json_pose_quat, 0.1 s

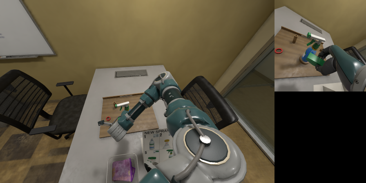R 410 -189 245, 15 -12 -98, 58 -79 19, 21, tips 15 30 124, 24 66 125, 6 65 125, -10 43 56, -22 42 51. Base. Head -39 47. Camera 115 -55 871, 53 -43 -73, -63 -78 0
{"arm": {"position": [0.410, -0.189, 0.245], "rotation": [0.081, 0.945, 0.313, 0.053], "gripper": 0.021, "thumb": [0.015, 0.030, 0.124], "index": [0.024, 0.066, 0.125], "middle": [0.006, 0.065, 0.125], "ring": [-0.010, 0.043, 0.056], "little": [-0.022, 0.042, 0.051]}, "base": [0.000, 0.000, 0.000], "head": [-0.682, 0.818]}

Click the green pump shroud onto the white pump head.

{"arm": {"position": [0.418, -0.206, 0.308], "rotation": [0.105, 0.916, 0.383, 0.061], "gripper": 0.006, "thumb": [0.019, 0.064, 0.109], "index": [0.022, 0.049, 0.120], "middle": [0.005, 0.049, 0.118], "ring": [-0.010, 0.044, 0.055]}}
